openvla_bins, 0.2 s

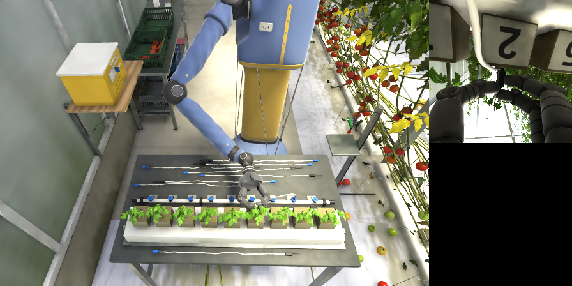R 185 285 1171, 10 77 -63, 99 -6 8, 0, tips 0 -13 157, 15 15 160, -15 3 159. Base. Camera 2056, -4 -64 -77

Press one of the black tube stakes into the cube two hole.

128 135 135 128 128 128 0 128 128 128 128 128 128 128 128 128 128 128 128
